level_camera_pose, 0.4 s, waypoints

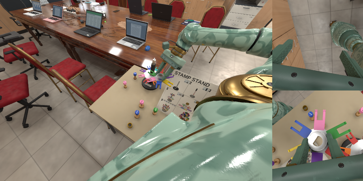R 133 363 380, -45 85 -26, -50 0 87, 41. L -476 109 -276, 0 100 0, 80 0 60, 110. Base. Head -37 53. Camera 1423, 0 79 61, 100 0 0
R533591345455585474450500587041 L381527181500600500580500560110 B500500500 E500500

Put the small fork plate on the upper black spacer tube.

R533579369450585484469500595030
